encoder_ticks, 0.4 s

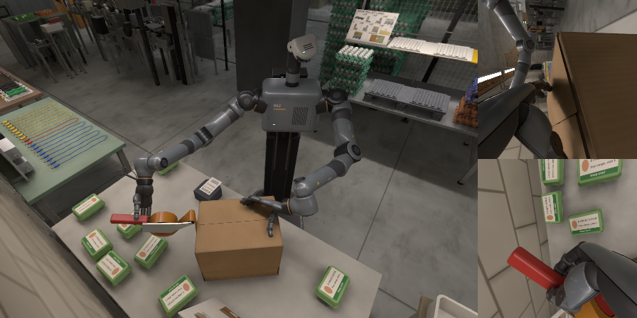R joints 27 51 13 70 58 -64 143, 699 -602 350, 97 23 -6, -1 -21 -98, 16, tips 18 31 123, 25 63 124, 6 64 125, -14 66 120. L joints 64 19 -44 65 108 -62 -120, 638 -150 293, 45 -65 -62, 78 62 -8, 96, tips 17 37 106, 32 -130 106, 6 -131 108, -21 -131 104. Torso joints 747. Base. Camera 1197 -138 1154, -73 -9 -68, -9 100 -4
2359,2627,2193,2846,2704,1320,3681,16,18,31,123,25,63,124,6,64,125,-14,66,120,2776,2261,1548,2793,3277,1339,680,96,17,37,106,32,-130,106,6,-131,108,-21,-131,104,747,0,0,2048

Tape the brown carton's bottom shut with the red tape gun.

2260,2639,2254,2910,2716,1326,3638,1,25,56,114,24,48,119,6,54,121,-15,62,119,2768,2251,1544,2773,3271,1344,666,96,28,38,106,31,-123,111,6,-131,108,-20,-131,104,746,0,0,2048
